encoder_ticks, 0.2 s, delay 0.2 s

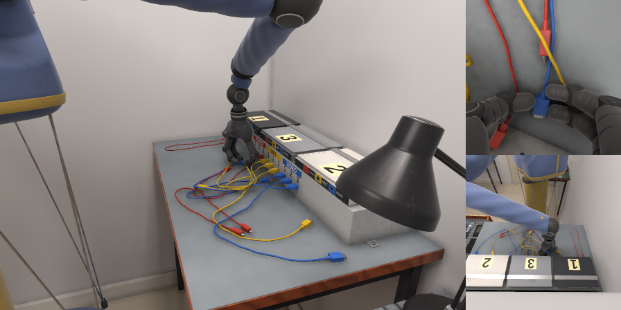R joints 81 48 -109 106 -64 -17 56, 686 -294 5, 7 1 -100, 1 100 1, 14, tips 0 -22 158, 15 12 160, -15 17 160. Torso joints 858. Camera -112 -1038 464, 66 66 -36, 70 -71 -1
2966,2599,809,3258,1319,1860,2684,14,0,-22,158,15,12,160,-15,17,160,858

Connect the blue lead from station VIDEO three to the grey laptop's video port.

2966,2599,809,3256,1321,1862,2681,9,0,-19,158,15,5,159,-15,15,159,857
